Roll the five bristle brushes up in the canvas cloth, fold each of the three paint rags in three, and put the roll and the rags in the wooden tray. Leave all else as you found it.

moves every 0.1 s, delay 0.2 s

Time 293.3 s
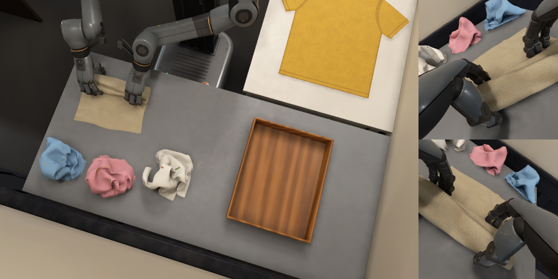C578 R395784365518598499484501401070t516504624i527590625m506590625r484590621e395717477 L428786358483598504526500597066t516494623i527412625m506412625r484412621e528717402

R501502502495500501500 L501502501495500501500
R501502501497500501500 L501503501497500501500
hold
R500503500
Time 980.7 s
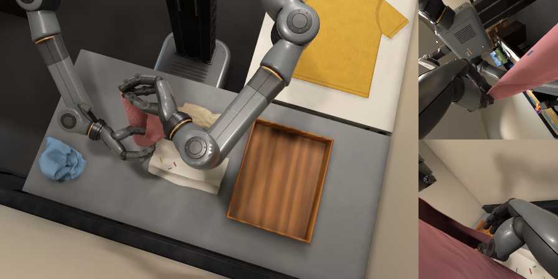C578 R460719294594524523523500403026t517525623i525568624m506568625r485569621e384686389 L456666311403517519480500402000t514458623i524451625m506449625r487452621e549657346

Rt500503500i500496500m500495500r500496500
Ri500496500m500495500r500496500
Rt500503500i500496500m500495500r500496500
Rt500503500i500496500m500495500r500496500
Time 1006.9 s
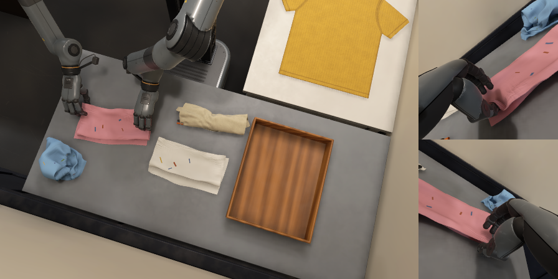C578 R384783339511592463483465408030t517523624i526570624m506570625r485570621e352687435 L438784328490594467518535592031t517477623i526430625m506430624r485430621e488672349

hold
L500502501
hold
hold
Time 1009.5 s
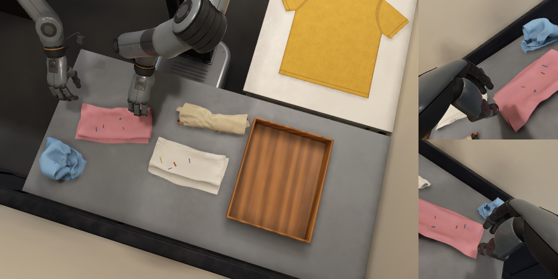C578 R385756346514597480481482403030t517523624i526570624m506570625r485570621e342662439 L439758335490598484519517597031t516477623i526430625m506430624r485430621e496645341

R484494472502499501500 L514476484
R482493468502500502500 L515472482i500499500
R481493468503500502500e503490475 L516471482501500501500
R481492468e504489474 L516472482
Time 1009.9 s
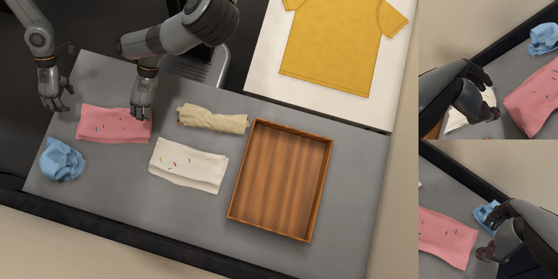C578 R379754335513598482483485403049t517514624i527580624m506580625r484580621e342660434 L444748330490598484519518597046t516484623i526422625m506422624r485422621e502636340

R481492468502499502500 L516472482
R481494468503499502500 L516471482500501500500
R480493468502500502500 L516471482
R481493469502500502500 L515472482
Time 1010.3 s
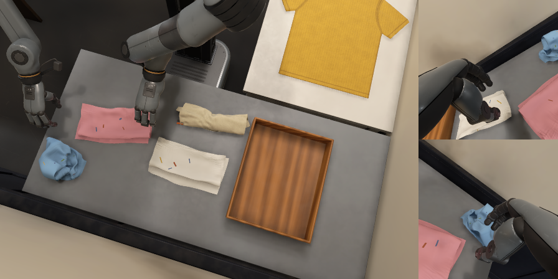C578 R370751321510599487484488402050t517514624i527580624m506580625r484580621e344656423 L452736322489598485519517597046t516485623i526422625m506422624r485422621e513624341

R483493470502500502500 L514474483
R486493476 L512479487500500501500
R491495484501500501500 L508486491
R495497492 L504493496
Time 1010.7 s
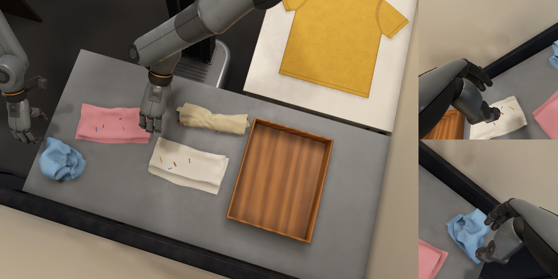C578 R362749308508599490485491402050t517514624i527580624m506580625r484580621e348652410 L458724314488598485519517597046t516485623i526422625m506422624r485422621e524613345

hold
hold
hold
L500500500
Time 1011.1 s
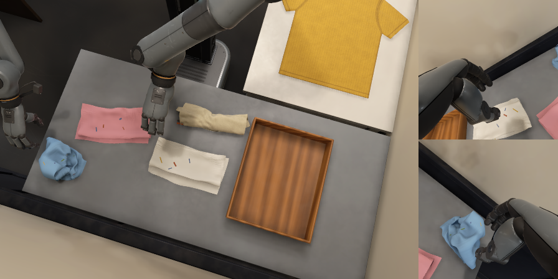C578 R361748305508599491485492401050t517514624i527580624m506580625r484580621e351650406 L460721312488598485519518597046t516485623i526422625m506422624r485422621e528610347

L501501501501499500500
L501502503503497502500
L501505506505494504500
L501508510508491505500
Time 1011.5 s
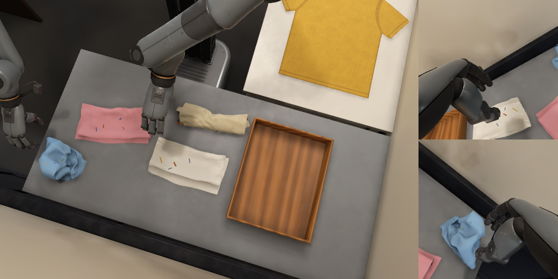C578 R361748305507599491485492401050t517514624i527580624m506580625r484580621e351650406 L460722312488598486518516597046t516485623i526422625m506422624r485422621e528611347

L501510513512488507500e502505498
L501511516514484509500e504506498
L501512520517481511500e507510497
L500513524519477512500e509513496
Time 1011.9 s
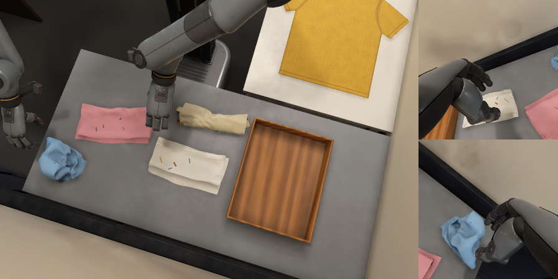C578 R361748305507599491485492401050t517514624i527580624m506580625r484580621e351650406 L460725318480598497502503600046t516485623i526422625m506422624r485422621e529613346

L499512525521474513500e510512497
L497511527524470514500
L495509527526467514500
L493507527527463514500
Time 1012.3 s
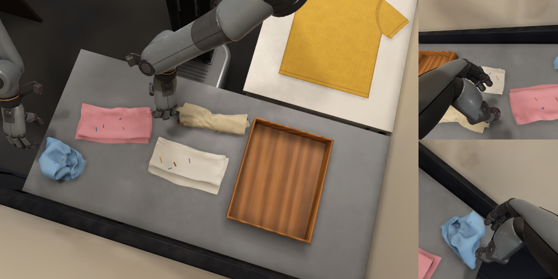C578 R361748305507599491485492401050t517514624i527580624m506580625r484580621e351651406 L459730329459590514468471590046t516485623i526422625m506422624r485422621e532618345

L491504526529460513500e513517498
L489500523531458513500e514517500
L487497519532455512500
L488494515534452510500
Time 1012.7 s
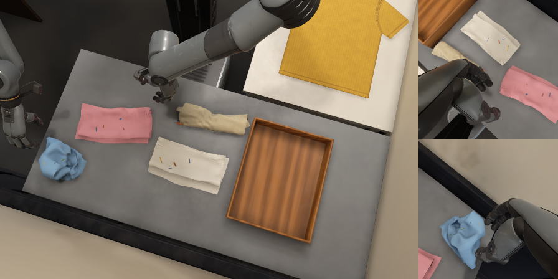C578 R361748305507599491485492401050t517514624i527580624m506580625r484580621e351650406 L455732339435574518440436549046t516485623i526422625m506422624r485422621e538625344

L488491509535450509500
L489490503537449508500
L490489498538449506500
L493489491540448505500
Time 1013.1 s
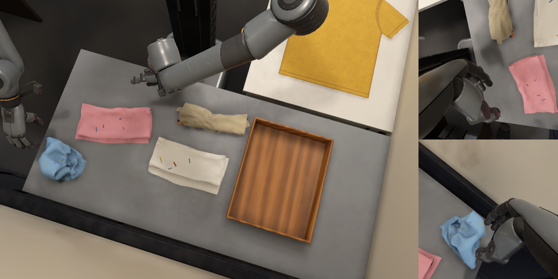C578 R361748305507599491485492401050t517514624i527580624m506580625r484580621e351651406 L448729345419558492451425455046t516485623i526422625m506422624r485422621e545634345

L496490485541448504500
L500491480542449503500
L504492475543450503500
L509494471544452503500
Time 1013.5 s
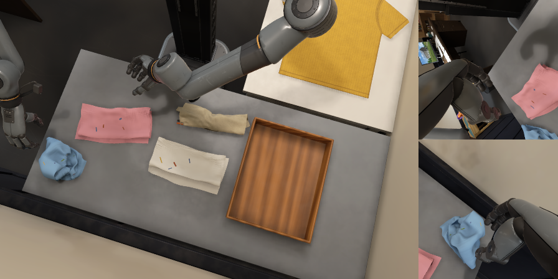C578 R361748305508599491485492401050t517514624i527580624m506580625r484580621e351651406 L446724339432567468515471406046t516485623i526422625m506422624r485422621e554642348

L513497468544454503500
L517499466543455503500
L522502465543457504500e516508513
L525504466542459505500
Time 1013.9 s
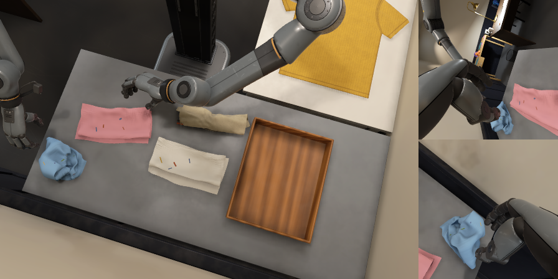C578 R361748305507599491485492401050t517514624i527580624m506580625r484580621e351651406 L450723329450583475570523433046t516485623i526422625m506422624r485422621e561649353

L528506467540461505500
L531508469538463506500
L533509470535465506500
L534510473533468507500
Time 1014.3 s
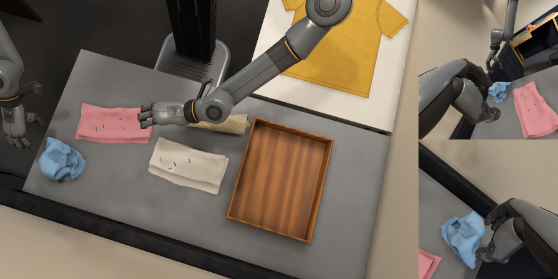C578 R361748305507599491485492401050t517514624i527580624m506580625r484580621e351650406 L462725313451587505586548520046t516485623i526422625m506422624r485422621e568652358

L533511477530471507500
L532511480527474507500
L530510482524476507500
L528510486520479506500
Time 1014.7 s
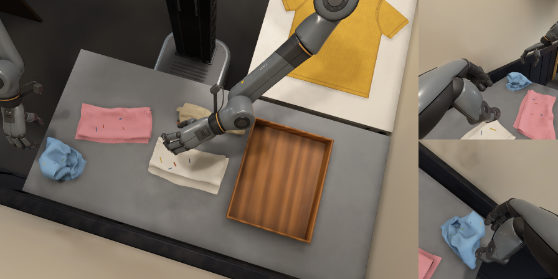C578 R361748305507599491485492401050t517514624i527580624m506580625r484580621e351651406 L476729302436574519558531575046t516485623i526422625m506422624r485422621e573654364

L524509489517483505500
L520507491514486504500
L516505493510489504500
L512504496507492503500
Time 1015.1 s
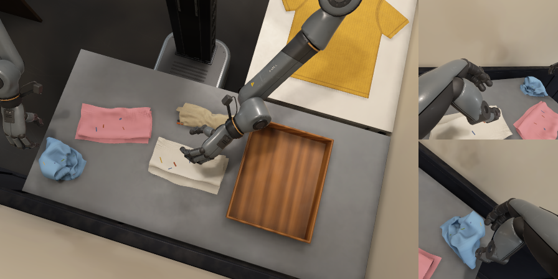C578 R361748305507599491485492401050t517514624i527580624m506580625r484580621e351651406 L486732297425563519533511594046t516485623i526422625m506422624r485422621e576654367

L507503498504495501500
L503501499502498500500
hold
hold
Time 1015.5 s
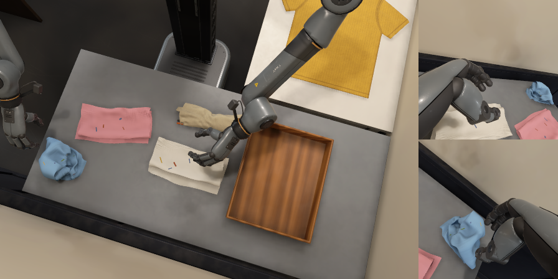C578 R361748305507599491485492401050t517514624i527580624m506580625r484580621e351650406 L492734295420557516520500598046t516485623i526422625m506422624r485422621e577655369

hold
R501507499500499500500
R502516498500498500500
R502527497500497500500
R502533495500496500500
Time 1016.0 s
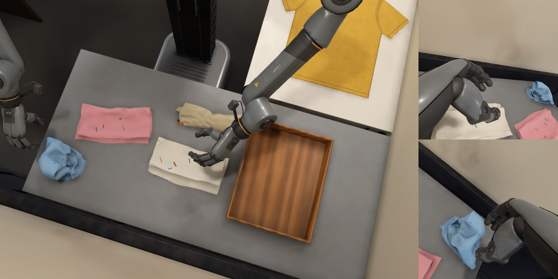C578 R361749305507599491485492401050t517514624i527580624m506580625r484580621e351652406 L492734295420557516520500598046t516485623i526422625m506422624r485422621e577654369

R503536495500496500500
R502535495500498500500
R501533497500499500500
R500530497
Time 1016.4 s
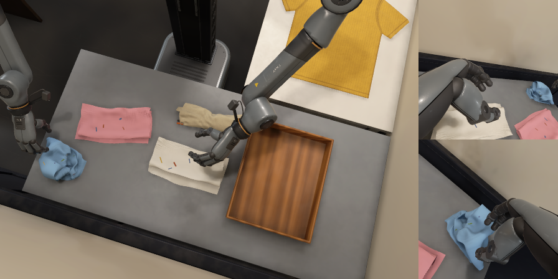C578 R362762303508599492491492401050t517514624i527580624m506580625r484580621e355664403 L492734295420558516520500598046t516485623i526422625m506422624r485422621e577654369

R499528497
R499525498500500501500
R499520499
R500515499
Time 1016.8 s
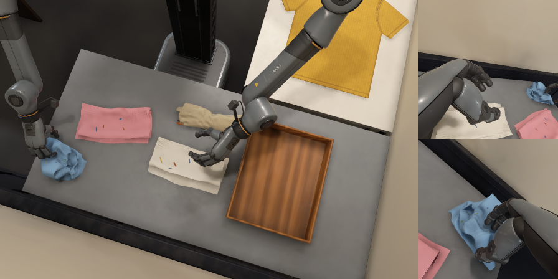C578 R362776301509599492492493401050t517514624i527580624m506580625r484580621e363678401 L492734295420558516520500598046t516485623i526422625m506422624r485422621e577654369

R500510500
R500505500
R500502500
hold
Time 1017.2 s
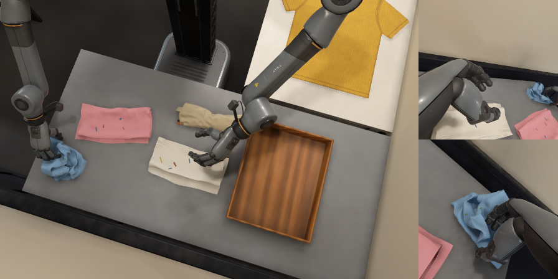C578 R362783301508599492492493401050t517514624i527580624m506580625r484580621e369685400 L492734295420557516520500598046t516485623i526422625m506422624r485422621e577654369

hold
hold
Rt500505500i500497500m500497500r500497500
Rt500507500i500495500m500495500r500495500
Rm500495500
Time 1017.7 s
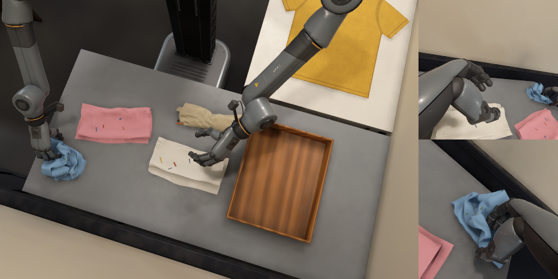C578 R362784301508599492492493401050t517514624i527580624m506580625r484580621e369686400 L492734295420557516520500598046t516485623i526422625m506422624r485422621e577654369

Rt500505500i500496500m500495500r500495500
Rt500504500i500496500m500495500r500495500
Rt500504500i500496500m500495500r500495500
Rt500504500i500496500m500495500r500495500
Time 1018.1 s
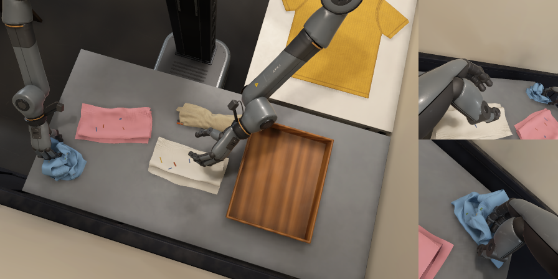C578 R362784301508599492492493401038t517520624i526575624m506574625r485575621e369686400 L492734295420557516520500598046t516485623i526422625m506422624r485422621e577654369

Rt500504500i500496500m500495500r500495500
Rt500504500i500496500m500495500r500495500
Rt500504500i500496500m500495500r500495500
Rt500504500i500496500m500495500r500495500
